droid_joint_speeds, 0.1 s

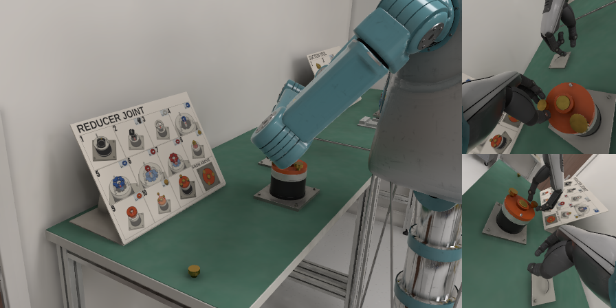R joints 92 14 -145 71 7 19 84, 491 -80 104, 0 0 -100, 26 97 0, 10, tips 16 29 124, 15 65 126, 7 43 74. L joints 33 30 -58 107 18 -69 42, 439 93 121, -1 0 -100, -94 33 1, 26, tips 15 -27 124, 24 -67 125, 6 -67 125. Torso joints 469. Base. Camera -364 1022 589, 68 -64 -36, -68 -73 3

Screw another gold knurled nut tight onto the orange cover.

[0.00, 0.00, 0.00, 0.00, 0.00, 0.00, 0.00, 0.89, 0.000, 0.000, 0.000, 0.000, 0.000, 0.000, 0.000, 0.000, 0.000, -0.22, -0.80, 0.19, -0.28, -1.19, -1.33, 1.39, 0.73, 0.000, 0.000, 0.000, 0.000, 0.000, 0.000, 0.000, 0.000, 0.000, 0.000, 0.000, 0.000, 0.00]
